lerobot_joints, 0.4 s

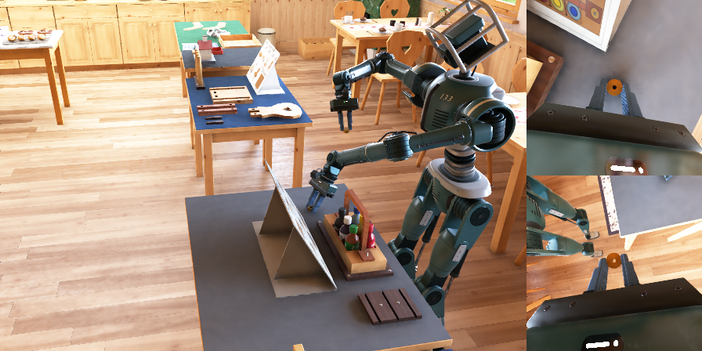R joints 98 86 -100 121 -66 72 -60, 349 -281 1065, 0 48 -88, 100 1 0, 24. L joints 81 -1 -119 64 -119 60 98, 571 1 866, 46 13 -88, 26 -97 -1, 26. Torso joints 482. Base. Camera 1097 1604 1904, -18 -86 -47, -98 20 1
{"right_j1.pos": 97.6, "right_j2.pos": 85.8, "right_j3.pos": -99.9, "right_j4.pos": 120.9, "right_j5.pos": -66.2, "right_j6.pos": 72.1, "right_j7.pos": -59.9, "right_grip.pos": 22, "left_j1.pos": 80.8, "left_j2.pos": -1.2, "left_j3.pos": -119.3, "left_j4.pos": 64.2, "left_j5.pos": -118.6, "left_j6.pos": 60.3, "left_j7.pos": 98.2, "left_grip.pos": 24, "t1.pos": 482.0, "forward.pos": 0.0, "left.pos": 0.0, "turn_left.pos": 0.0}

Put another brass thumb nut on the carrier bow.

{"right_j1.pos": 97.6, "right_j2.pos": 85.8, "right_j3.pos": -99.8, "right_j4.pos": 120.9, "right_j5.pos": -66.2, "right_j6.pos": 72.1, "right_j7.pos": -59.9, "right_grip.pos": 0, "left_j1.pos": 81.3, "left_j2.pos": -0.9, "left_j3.pos": -119.1, "left_j4.pos": 64.7, "left_j5.pos": -118.4, "left_j6.pos": 60.6, "left_j7.pos": 98.0, "left_grip.pos": 0, "t1.pos": 482.1, "forward.pos": 0.0, "left.pos": 0.0, "turn_left.pos": 0.0}
